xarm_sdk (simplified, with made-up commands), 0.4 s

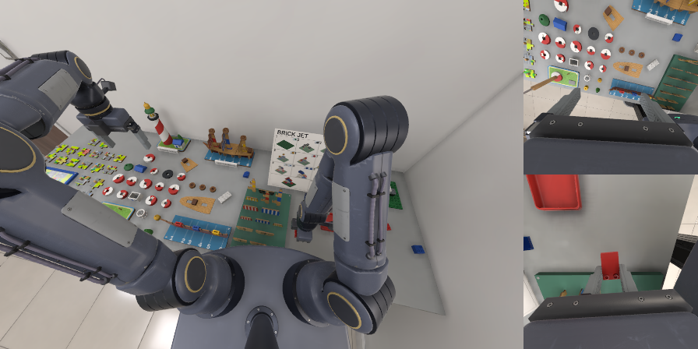R 259 -136 83, 1 0 -100, -100 7 -1, 31. L 415 456 397, 0 0 -100, 0 -100 0, 110. Base. Camera 44 6 806, 56 3 -83, 6 -100 0
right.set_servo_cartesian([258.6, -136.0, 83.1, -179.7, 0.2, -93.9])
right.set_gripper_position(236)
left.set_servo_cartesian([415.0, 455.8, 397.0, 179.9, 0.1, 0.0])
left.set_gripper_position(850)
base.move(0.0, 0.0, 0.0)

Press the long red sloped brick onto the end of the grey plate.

right.set_servo_cartesian([297.2, -211.2, 106.9, -179.7, -0.3, -94.4])
right.set_gripper_position(0)
left.set_servo_cartesian([415.7, 455.1, 397.1, 180.0, 0.1, 0.0])
base.move(0.1, 0.2, 0.0)
